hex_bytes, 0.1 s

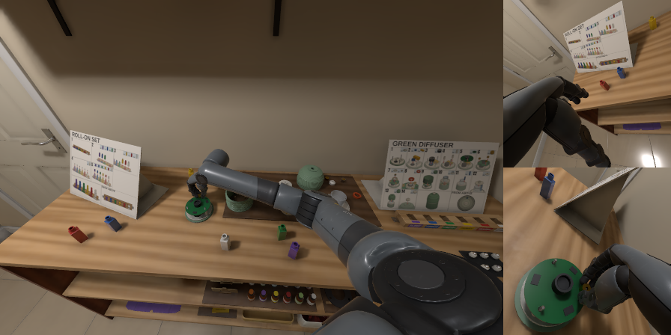R -221 551 508, 1 100 -1, -92 2 40, 9, tips 16 35 123, 25 60 124, 6 61 125, -13 41 58. L -548 320 72, -1 100 -1, 43 -1 -90, 96, tips 17 13 122, 29 -106 123, 6 -107 125, -18 -107 121. Base. Head -25 38. Camera 611, 0 62 79, 100 0 0

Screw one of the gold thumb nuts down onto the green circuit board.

8028058047FE805A72FFF8008008008008008008008008007FF80B7F1800800800800800800000800800800800800800800800800800800800800800800800800
